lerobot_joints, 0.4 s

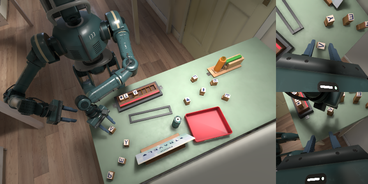R joints 48 54 -30 112 -84 83 -28, 453 -179 139, 19 64 -74, 96 -28 1, 45. L joints 84 -4 -83 68 -130 102 101, 562 -30 78, 44 30 -85, 57 -82 0, 45. Torso joints 403. Base. Camera 871 63 884, -48 14 -87, 39 92 -7
{"right_j1.pos": 48.1, "right_j2.pos": 53.8, "right_j3.pos": -30.1, "right_j4.pos": 112.2, "right_j5.pos": -84.2, "right_j6.pos": 82.7, "right_j7.pos": -28.0, "right_grip.pos": 41, "left_j1.pos": 83.8, "left_j2.pos": -4.4, "left_j3.pos": -83.0, "left_j4.pos": 67.8, "left_j5.pos": -130.3, "left_j6.pos": 102.1, "left_j7.pos": 101.3, "left_grip.pos": 41, "t1.pos": 403.3, "forward.pos": 0.0, "left.pos": 0.0, "turn_left.pos": 0.0}

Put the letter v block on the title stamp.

{"right_j1.pos": 48.3, "right_j2.pos": 53.7, "right_j3.pos": -30.2, "right_j4.pos": 112.2, "right_j5.pos": -84.2, "right_j6.pos": 82.8, "right_j7.pos": -27.9, "right_grip.pos": 41, "left_j1.pos": 83.7, "left_j2.pos": -4.4, "left_j3.pos": -83.4, "left_j4.pos": 67.7, "left_j5.pos": -130.1, "left_j6.pos": 101.6, "left_j7.pos": 101.5, "left_grip.pos": 41, "t1.pos": 402.6, "forward.pos": 0.0, "left.pos": 0.0, "turn_left.pos": 0.0}
